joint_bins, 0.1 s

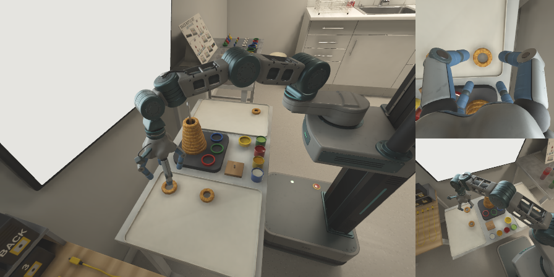R joints -2 -33 67 39 -15 69 97, 653 362 95, 0 11 -99, 68 -73 -9, 89, tips 0 -55 158, 51 0 157, 0 53 158, -52 0 158. Torso joints 581. Base. Camera 351 716 632, 25 -69 -67, -96 -29 -6

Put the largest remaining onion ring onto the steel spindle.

122 131 133 123 138 131 117 131 128 129 129 130 128 129 128 130 129 126 128 129 128 128 128 128
